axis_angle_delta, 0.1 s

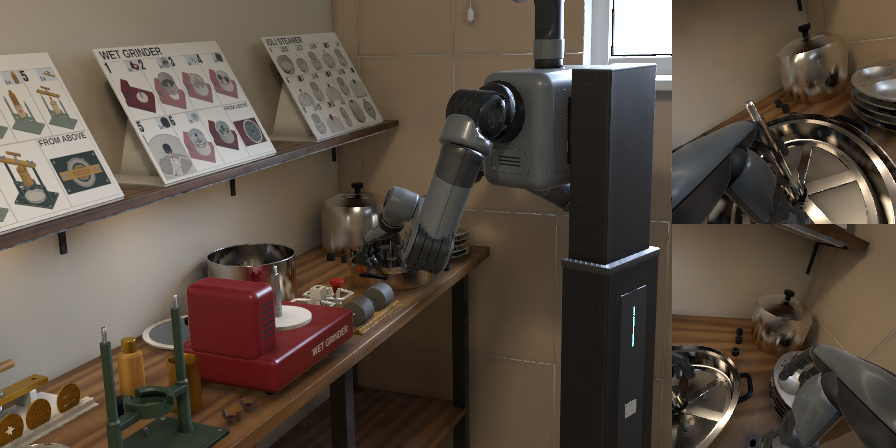R 462 -131 953, 6 33 -94, 96 -28 -4, 46, tips 16 4 124, 27 89 125, 6 44 75, -13 40 67. L 492 58 854, 2 -32 -95, -100 -6 0, 70, tips 17 -3 124, 27 -89 125, 6 -90 125, -16 -90 121. Base. Camera -1095 1672 1473, 72 -65 -22, -68 -74 -4

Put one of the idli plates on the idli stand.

right position: 0.0 0.0 0.0; gripper: 4.6; thumb: 0.0 0.0 0.0; index: 0.0 0.0 0.0; middle: 0.0 0.0 0.0; ring: 0.0 0.0 0.0
left position: -0.1 1.9 1.9; rotation: -0.47 0.78 0.42 0.1; gripper: 7.0; thumb: 0.0 0.1 0.0; index: 0.0 0.0 0.0; middle: 0.0 0.0 0.0; ring: 0.0 0.0 0.0
base: 0.0 0.0 0.0
